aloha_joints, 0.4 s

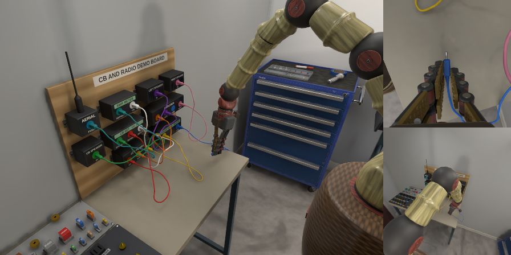R joints 10 41 14 95 22 32 -108, 641 -46 68, 4 19 -98, 98 -18 1, 10. Torso joints 329. Camera 138 736 743, 55 -66 -52, -77 -64 1
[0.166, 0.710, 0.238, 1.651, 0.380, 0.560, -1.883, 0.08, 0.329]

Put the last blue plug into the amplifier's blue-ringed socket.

[0.089, 0.562, 0.178, 1.729, 0.115, 0.578, -1.124, 0.00, 0.329]
